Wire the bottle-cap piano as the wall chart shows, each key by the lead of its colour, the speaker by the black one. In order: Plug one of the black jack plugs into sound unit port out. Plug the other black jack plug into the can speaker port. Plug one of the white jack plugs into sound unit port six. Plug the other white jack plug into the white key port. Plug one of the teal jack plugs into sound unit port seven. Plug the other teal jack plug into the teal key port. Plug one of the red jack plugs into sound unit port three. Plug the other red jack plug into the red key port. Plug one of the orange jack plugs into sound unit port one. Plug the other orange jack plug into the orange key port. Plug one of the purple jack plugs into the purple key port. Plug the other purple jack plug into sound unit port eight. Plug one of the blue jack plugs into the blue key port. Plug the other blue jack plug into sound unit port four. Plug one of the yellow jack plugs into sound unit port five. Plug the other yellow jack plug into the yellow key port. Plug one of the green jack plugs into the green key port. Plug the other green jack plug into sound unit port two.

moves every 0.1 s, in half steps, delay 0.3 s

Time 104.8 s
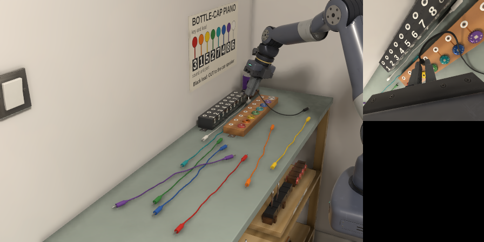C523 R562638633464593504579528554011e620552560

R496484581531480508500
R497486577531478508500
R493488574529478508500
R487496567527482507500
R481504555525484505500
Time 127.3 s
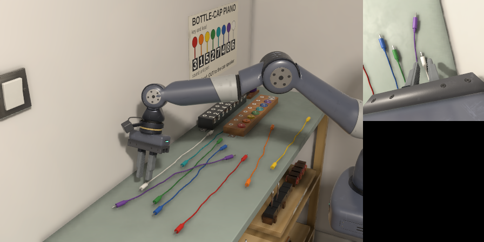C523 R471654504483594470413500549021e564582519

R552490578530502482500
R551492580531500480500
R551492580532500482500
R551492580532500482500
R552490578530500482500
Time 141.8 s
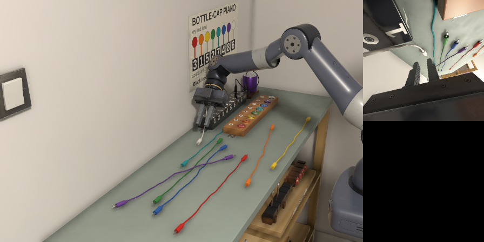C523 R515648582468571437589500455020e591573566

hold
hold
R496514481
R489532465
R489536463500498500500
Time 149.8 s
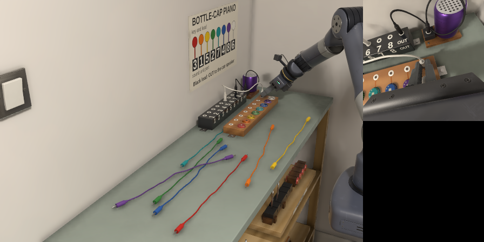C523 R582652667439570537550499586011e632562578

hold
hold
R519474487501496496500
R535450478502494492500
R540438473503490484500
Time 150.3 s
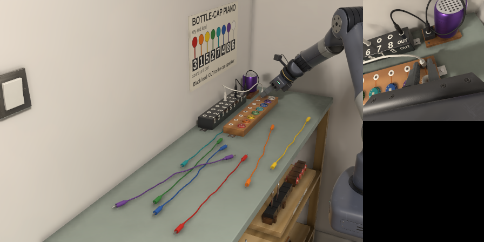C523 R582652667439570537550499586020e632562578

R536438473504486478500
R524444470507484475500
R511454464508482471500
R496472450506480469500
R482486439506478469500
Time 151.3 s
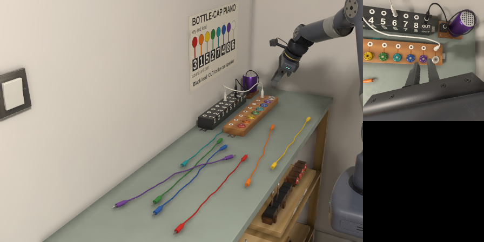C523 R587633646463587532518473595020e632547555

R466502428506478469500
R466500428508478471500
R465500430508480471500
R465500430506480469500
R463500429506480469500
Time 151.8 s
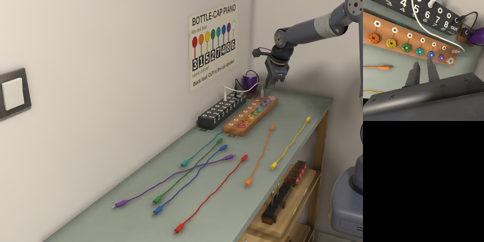C523 R578634626483593534490465593020e628542543

R460502435508480471500
R457504440508480471500
R451508447506480471500
R442510454506480469500
R437510461508480471500
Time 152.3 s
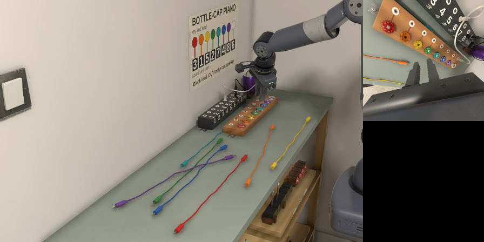C523 R568634607503592540462464585020e623541534

R434512464508480471500
R433512466506480471500
R435512467506480471500
R434512464508480471500
R435514467508480471500
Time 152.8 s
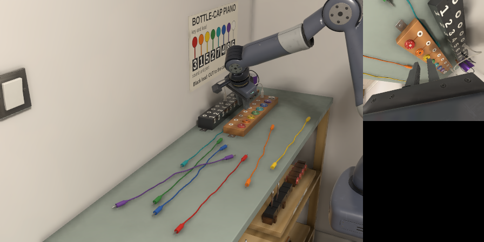C523 R551637595520585549437473573020e608546534

R437520469508480471500
R441528470508480471500
R445538470508480469500
R452540476508480471500
R470526486506488483500
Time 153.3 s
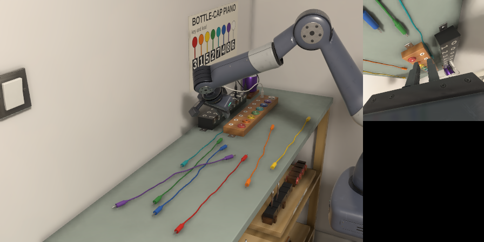C523 R533642585532573560419489558020e588557532

R493508494501496496500
hold
hold
hold
hold
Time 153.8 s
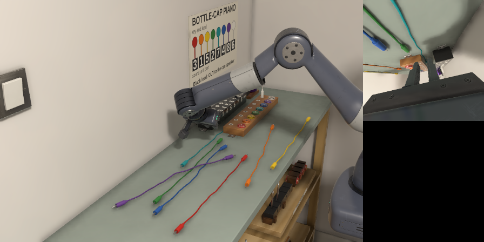C523 R525649580537564567412500548020e575569528

R504498503
hold
R504498503
hold
hold
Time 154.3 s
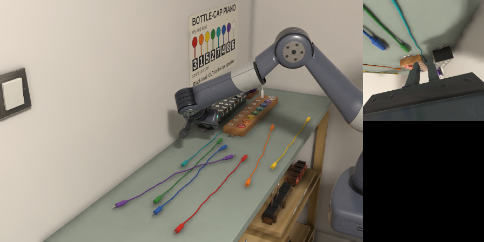C523 R525649581537564567412500548020e575568529

hold
R513514515
R523530529
R524534533
R519530526
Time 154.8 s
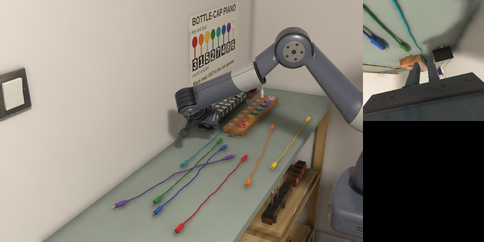C523 R525649581536565567412500548020e576568529

R516528520
R511524515
R506512509
R504502503
hold
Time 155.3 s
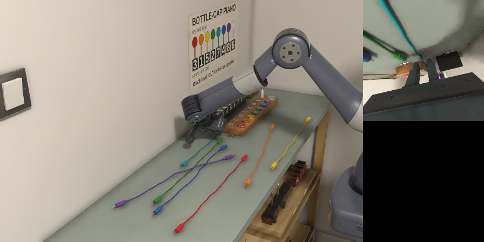C523 R530658589537564567412500548020e575570533

R502498500500500500480
hold
hold
hold
hold
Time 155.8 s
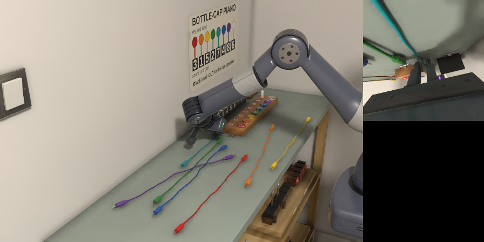C523 R530659590537564567412500548010e575571534

hold
hold
R488494477
R477490454
R469492441
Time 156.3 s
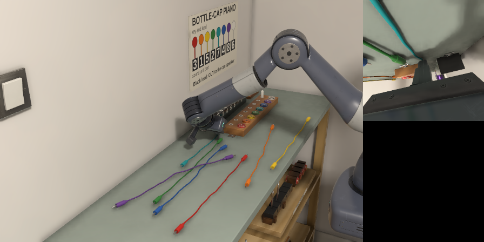C523 R530659590537564567412500548000e575571534

R466496436
R463498431
R463500429
R461500429
R461500429
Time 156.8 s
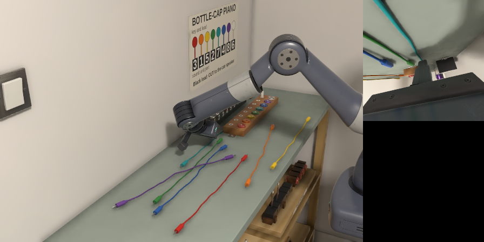C523 R522658575537564567412500548000e572573527

R461500429
R464500436500500500521
R479500461
R496498487
hold
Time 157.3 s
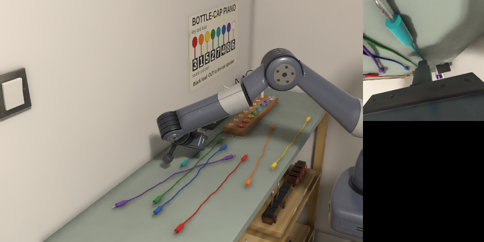C523 R512658555537564567412500548000e566580517

hold
hold
R502496500
R502482502
R502468502
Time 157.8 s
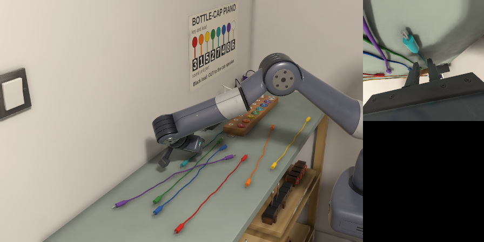C523 R510658552537564567412501548021e564582515

R502474500
hold
hold
hold
R501496496488500508500
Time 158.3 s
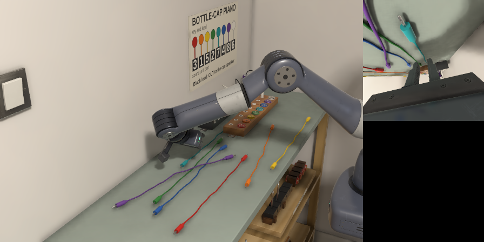C523 R510654552537564567412501548021e565581515

R498494491474500515500
R496492491470500518500
R494496489468500518500
R495494487468500518500
R496492489470502518500
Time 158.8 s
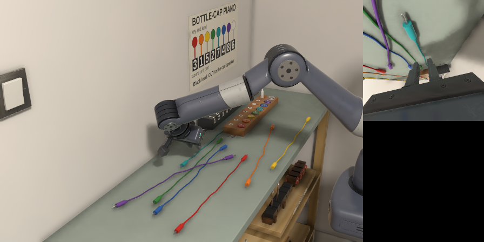C523 R509653551532574559412500548021e568577516

R495492487470500518500
R495492487468500518500
R495492487468500518500
R494492489468500518500
R495490487468500518500
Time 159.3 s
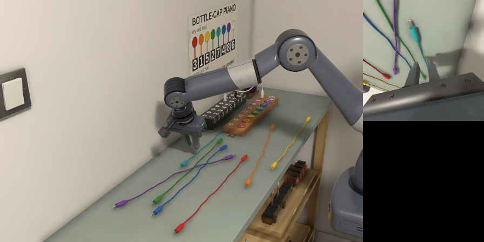C523 R507652547518592534412500548021e575568521

R495490487470500518500
R493488486470500518500
R493488486468500516500
R495488487468500516500
R495488485470500518500
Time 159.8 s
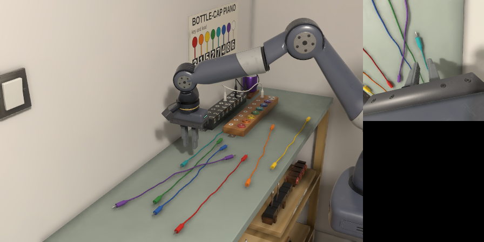C523 R505650543502600505412500548021e581562526

R495486485470502518500
R494488489470502516500
R497490493482500511500
hold
R502498498
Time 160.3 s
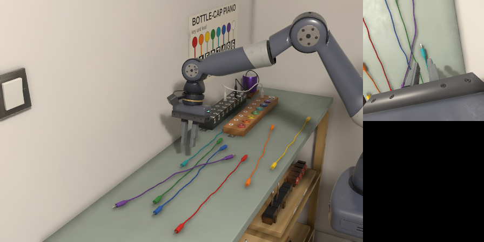C523 R502646539486596476413500549021e586559532

hold
R500502500
R497522493
R493544486
R493550484
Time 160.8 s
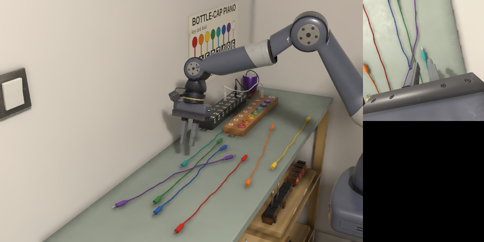C523 R502646538484594470413500549021e587559533

R495544487
R496536491500502502500
R497528495
R500516498
hold
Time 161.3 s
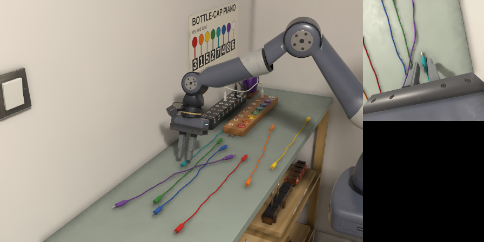C523 R500657535484594470413500549021e582562533

hold
R502496500500500500479
hold
hold
hold
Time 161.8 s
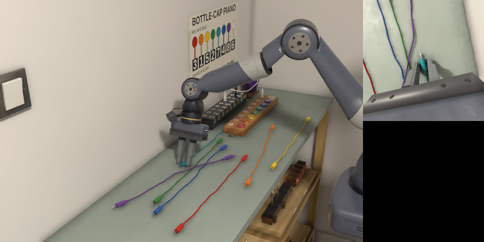C523 R499660535483594470413500549021e581564533

hold
hold
R487490483
R472482466
R462484456
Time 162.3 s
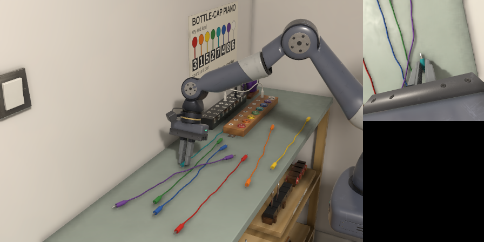C523 R499660535483594470413500549010e581564533

R457488452
R452494445
R448496443
R446496442
R448496443
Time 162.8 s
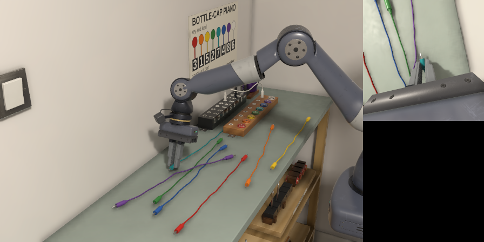C523 R490657524483594471413500549010e577567529

R452500445
R457504451
R462510458
R468512465500500502511
R484508480
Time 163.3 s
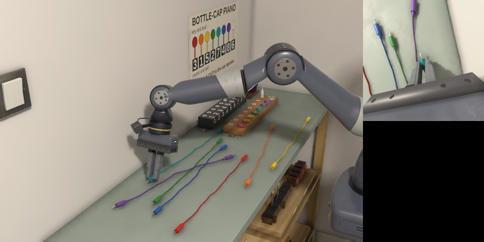C523 R476657508484594471413500549010e568577521

R497500493
hold
R504494503
R506478509
R511462516
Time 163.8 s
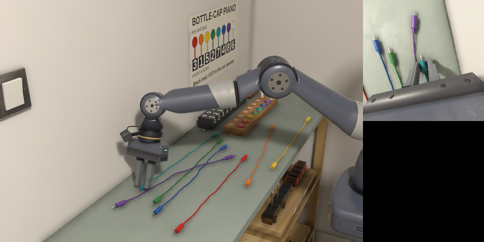C523 R470659502483594470413500549021e563585518

R510470512
hold
hold
hold
R524494531512500492500
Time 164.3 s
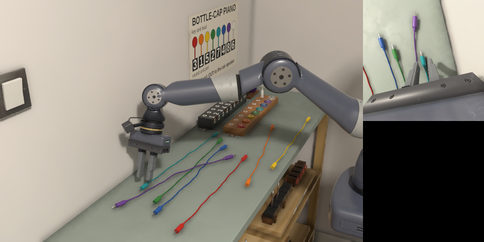C523 R471654504483594470413500549021e564582519

R547492562526500485500
R556492577530500482500
R556494575530500482500
R556492575532502482500
R558490577533502480500
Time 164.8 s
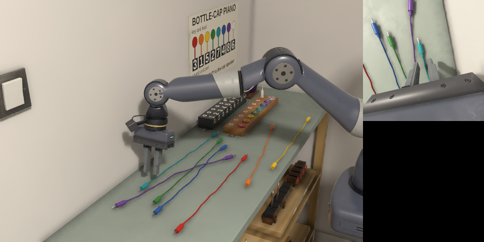C523 R477654512490598482413500549021e566580520

R558490575533500480500
R556490575532500482500
R556490575530500482500
R556492577531500480500
R556494575533500480500
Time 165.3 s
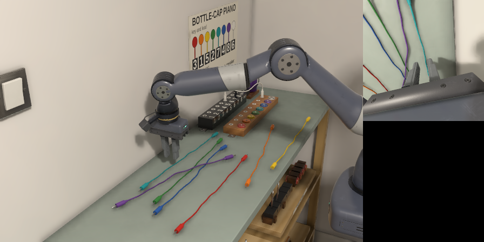C523 R492652533506599511413500549021e570574521

R556494575532500482500
R556494575532500482500
R556492575532500482500
R556492575532500482500
R555492572530502482500
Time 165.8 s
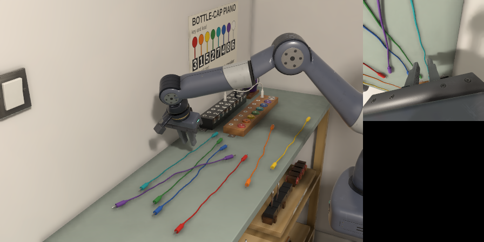C523 R506650554522589539413500550021e572571523

R555494572531502480500
R548494565530500482500
R531494541518500489500
R513496515
hold
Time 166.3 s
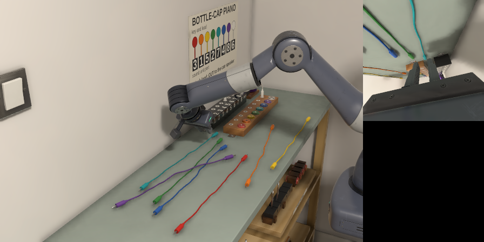C523 R520649574537569562414501550021e573570526

hold
hold
hold
R513516519500504500500
R521532537500510500500
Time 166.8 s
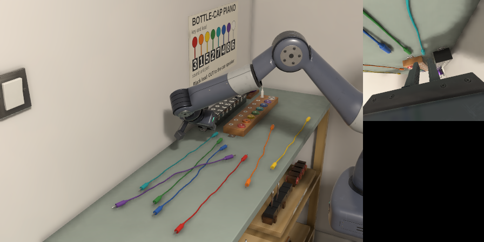C523 R522649577539565566414500550021e573571527

R523538539500510500500
R520534533502508500500
R517530526
R514526519500502500500
R508514510
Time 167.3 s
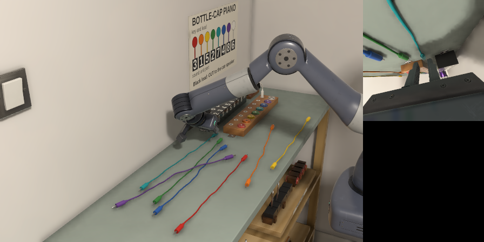C523 R526656584543564564417500556021e572573531

hold
R502500500500500502479
hold
hold
hold
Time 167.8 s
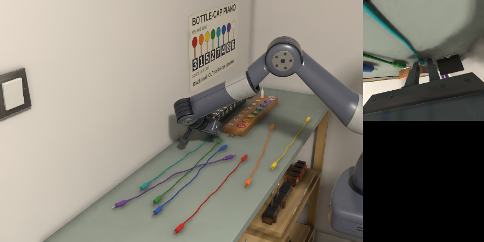C523 R528660587544564563418500557021e571576534

R502500502
hold
hold
R511478508498504508500
R519454516497510516500
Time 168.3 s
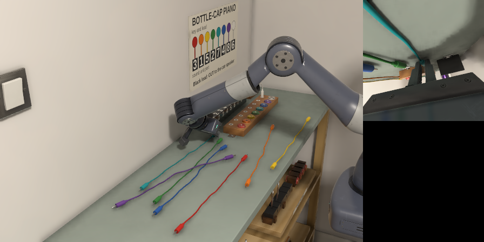C523 R528660587544564563418500557011e571576534

R528444524496514522500
R533448529495518525500
R540454535494520527500
R543458537494520529500
R545462540494520529500
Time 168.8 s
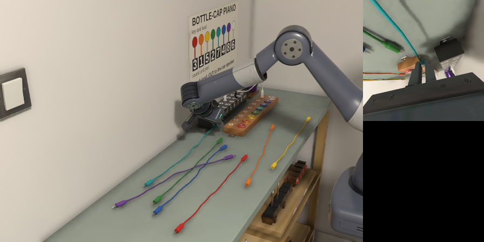C523 R532651591540571558423491564011e577568536

R547466542492520529500
R546466544492520529500
R546464544494520529500
R546466544494522529500
R546466544494522529500
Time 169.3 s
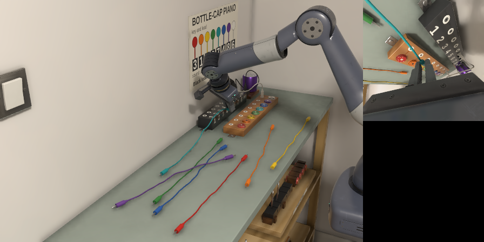C523 R543641602529584546441478578011e593556540

R546464544494520529500
R545464542496520530500
R544464544496520530500
R544464544494520529500
R546464544494520529500
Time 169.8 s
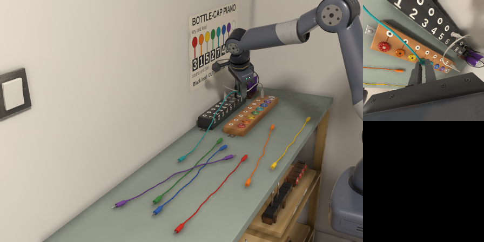C523 R555631615512593536466470589011e608549543

R544464546494520529500
R538468544494520529500
R529472547494520529500
R511484547494520529500
R489498547494520529500
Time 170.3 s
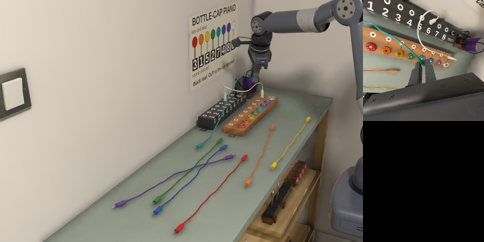C523 R566622628491595530493469595011e620545545

R468510549494520529500
R455520550496522530500
R447524549496520530500
R447526549496520530500
R452532543494520529500
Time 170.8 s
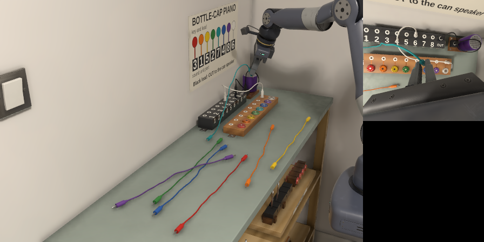C523 R564621641471592528519477595011e623547552

R456540536494520531500
R464548527496518530500
R472554519497516524500
R480556510496512518500
R487552504498508512500
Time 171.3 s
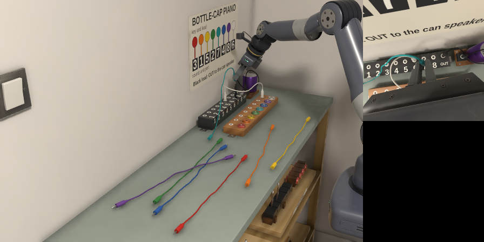C523 R550630653452582530542492590011e618555564

R496530501501504506500
hold
hold
hold
hold
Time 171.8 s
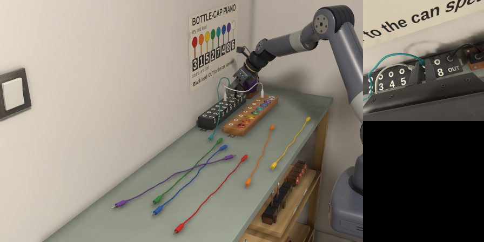C523 R546642655445577533550499586011e615560569

hold
R500498498
R499498496
hold
hold
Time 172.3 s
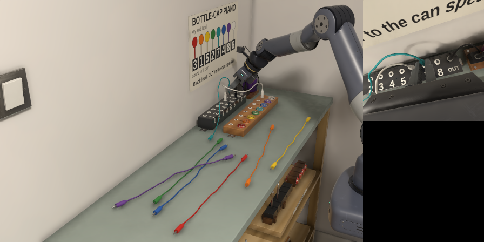C523 R546642655445577533550499587011e615560569

hold
R502504498
R502508498
R502512500
R502514498
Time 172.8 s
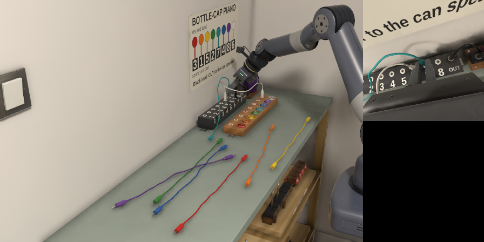C523 R546642655445577533550499587011e615560569

R500520498
R500526498
R503532496498500500500
R503530496
hold
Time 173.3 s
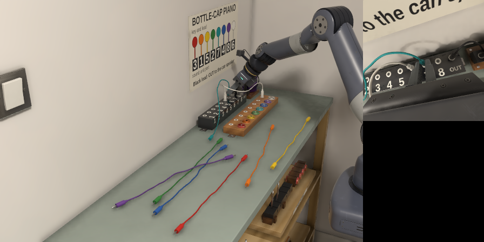C523 R546646655444576533550499587011e614561570

hold
R503508496
R503498496
R503496496
hold
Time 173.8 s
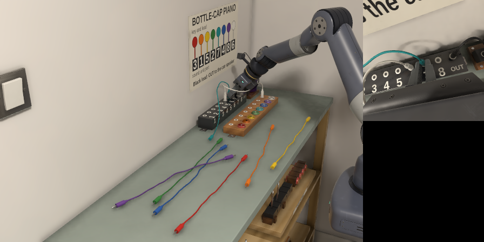C523 R546648655443575534550499586011e614562571

hold
R503496496500500500510
R503496496500500500509
hold
hold
